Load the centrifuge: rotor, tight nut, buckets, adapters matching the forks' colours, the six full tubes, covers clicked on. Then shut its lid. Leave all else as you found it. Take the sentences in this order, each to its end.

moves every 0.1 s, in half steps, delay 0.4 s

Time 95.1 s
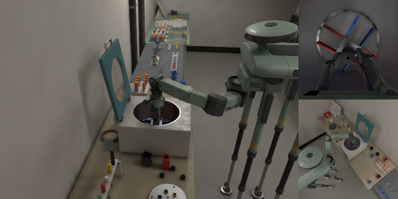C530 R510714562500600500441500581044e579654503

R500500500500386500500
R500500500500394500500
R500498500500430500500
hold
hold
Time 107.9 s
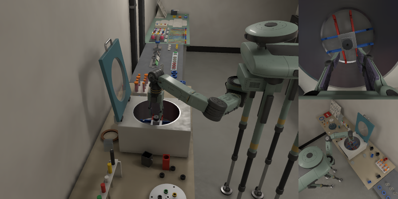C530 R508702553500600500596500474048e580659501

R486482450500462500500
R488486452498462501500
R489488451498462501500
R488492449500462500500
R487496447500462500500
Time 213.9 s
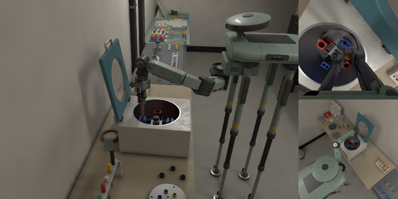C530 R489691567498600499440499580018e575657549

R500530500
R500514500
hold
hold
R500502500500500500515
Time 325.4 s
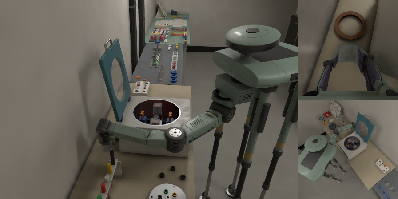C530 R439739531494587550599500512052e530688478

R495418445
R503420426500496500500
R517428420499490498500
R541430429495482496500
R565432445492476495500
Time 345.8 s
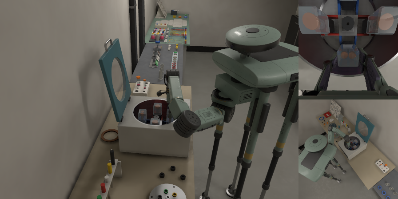C530 R531706559499600500512500599052e541661471

hold
R500508500
R500516500
R500524500
R500530500
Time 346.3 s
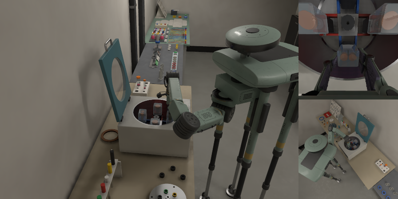C530 R531707559499600500512500599052e541662471

R498530501500500500500
hold
hold
hold
hold
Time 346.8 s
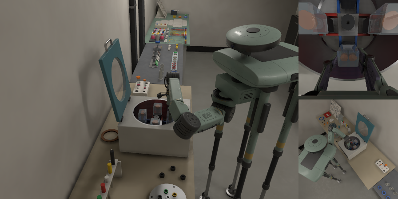C530 R532708559499600500512500599052e541662470

hold
R500518500
R500506500
R500498500
R501490502
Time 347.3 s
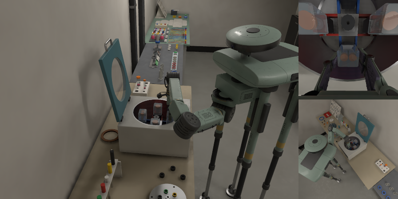C530 R531708559498600500512500599052e541662470

R501488502
hold
hold
R500498500
hold
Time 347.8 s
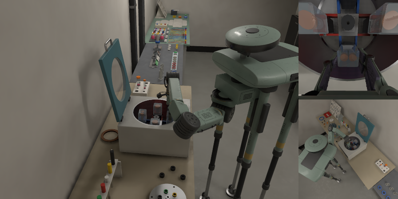C530 R531707559499600500512500599052e541661471

hold
hold
R500504500
R500510500
hold
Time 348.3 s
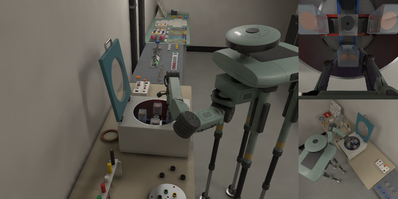C530 R531706559499600500512500599052e541661471

hold
hold
hold
R500500500500500500515
hold
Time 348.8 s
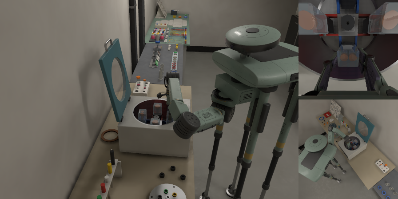C530 R531708559499600500512500599052e541661470

hold
hold
hold
hold
R500480500
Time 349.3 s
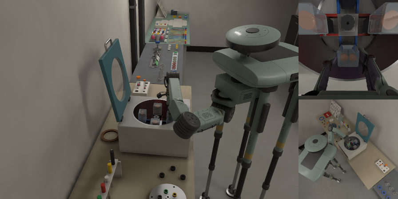C530 R531708559499600500512500599062e541661470

R500458500
R500438500
R500426500e502472511
R500432500499500498500
R500450500
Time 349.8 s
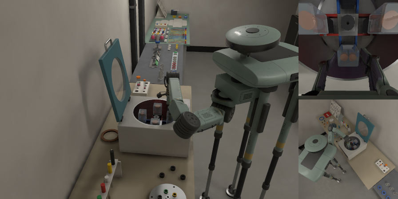C530 R531705559499600500512500599067e541659471

R500472500
hold
R500500500
hold
B499499500
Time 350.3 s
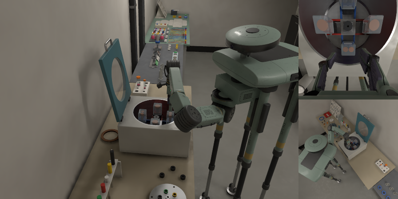C530 R531689559499600500512500599067e542653473

B495496500
B486490500
B476483500
R502498503500500500500 B465476500
B457470500
B451465500
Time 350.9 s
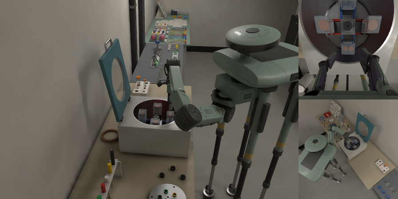C530 R532689561500600500512500599067e544653476

B447462500
B446462500
B445462500
B447463500
B452466500
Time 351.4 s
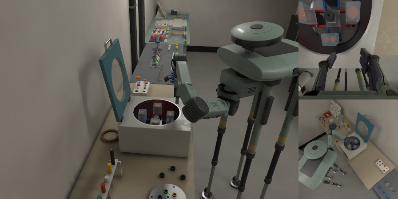C530 R546689582500600500512500599067e559653498

B458470500
B466476500
B475482500
B485489501
hold
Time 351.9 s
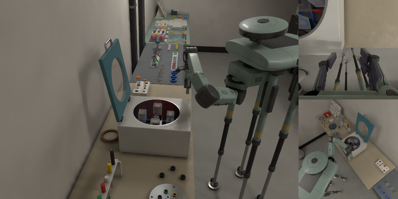C530 R565689609500600500512500599067e577653525

hold
hold
hold
hold
hold
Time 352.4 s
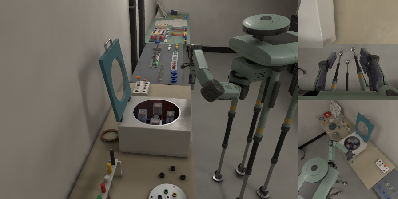C530 R571689619500600500512500599067e582653532

R499476498
R500450496499496503500
R499432482502488511500
R495432468504480519467
R493448457506474522500
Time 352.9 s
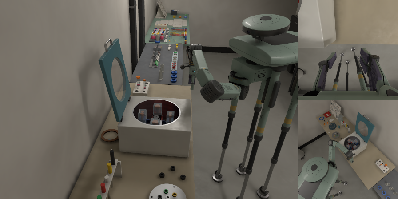C530 R571689618500600500512500599067e582652532

R491464454505472525500
R491472454508470525500e554508461
R491472454510470524500
R493472453510472524500e566506463
R493472453510472524500e590494463
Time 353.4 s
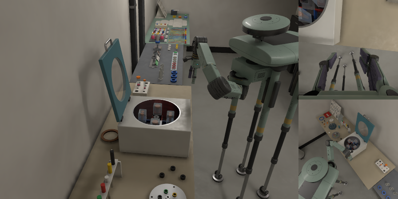C530 R570673611486599503496497600059e594646526

R491472454513472525500e586502465
R490470455515472526500
R482468455517474525500
R473464455517474525500
R458458460519474524500
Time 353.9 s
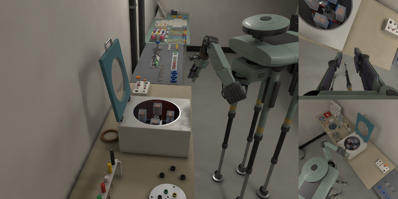C530 R567666599463593505473484595034e612648516

R444450464519476524500
R429446467520478523500
R417440470522478524500e491504501
R409440475520480523500
R404438480519482521500e468494509
